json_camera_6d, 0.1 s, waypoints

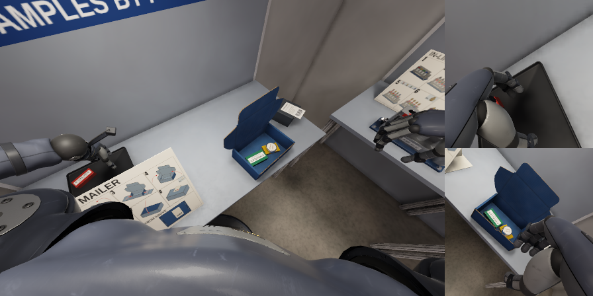R 416 10 358, 0 52 86, -77 -54 33, 40, tips 15 19 124, 21 74 125, 4 74 125, -12 75 122, -27 77 109. L -464 50 612, 6 61 79, 68 55 -47, 68, tips 15 -5 124, 24 -87 126, 7 -88 126, -10 -40 66, -21 -39 60. Base. Camera 669, 0 -52 -86
{"right": {"position": [0.416, 0.010, 0.358], "rotation": [-0.632, 0.663, -0.402, -0.775, -0.541, 0.327], "gripper": 0.040, "thumb": [0.015, 0.019, 0.124], "index": [0.021, 0.074, 0.125], "middle": [0.004, 0.074, 0.125], "ring": [-0.012, 0.075, 0.122], "little": [-0.027, 0.077, 0.109]}, "left": {"position": [-0.464, 0.050, 0.612], "rotation": [0.727, -0.569, 0.384, 0.684, 0.554, -0.474], "gripper": 0.068, "thumb": [0.015, -0.005, 0.124], "index": [0.024, -0.087, 0.126], "middle": [0.007, -0.088, 0.126], "ring": [-0.010, -0.040, 0.066], "little": [-0.021, -0.039, 0.060]}, "base": [0.000, 0.000, 0.000]}

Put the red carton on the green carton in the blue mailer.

{"right": {"position": [0.416, 0.010, 0.358], "rotation": [-0.632, 0.663, -0.402, -0.775, -0.541, 0.327], "gripper": 0.040, "thumb": [0.014, 0.018, 0.124], "index": [0.021, 0.073, 0.126], "middle": [0.004, 0.074, 0.125], "ring": [-0.012, 0.075, 0.121], "little": [-0.027, 0.077, 0.109]}, "left": {"position": [-0.560, 0.083, 0.619], "rotation": [0.638, -0.652, 0.409, 0.769, 0.514, -0.380], "gripper": 0.068, "thumb": [0.015, -0.006, 0.124], "index": [0.024, -0.088, 0.126], "middle": [0.006, -0.088, 0.126], "ring": [-0.010, -0.041, 0.065], "little": [-0.021, -0.040, 0.058]}, "base": [0.000, 0.000, -0.001]}
